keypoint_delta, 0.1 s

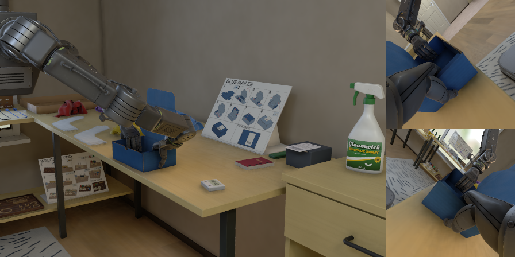R -124 460 1514, -13 98 16, -61 -21 76, 8, tips 13 31 103, 18 51 105, 3 51 105, -10 52 102, -23 53 92. L -257 458 1678, 0 100 0, -56 0 83, 4, tips 13 -31 104, 18 -47 105, 4 -47 104, -10 -46 100, -23 -73 92. Base. Camera 478, 0 21 98, 100 0 0

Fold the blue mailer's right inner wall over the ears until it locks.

R503505496502501497497499504t500499500i500504500m500504500r500504500l500503500 L500501500503499497498499504t502476488i499517492m500504498r500505498l500500500 B500500500
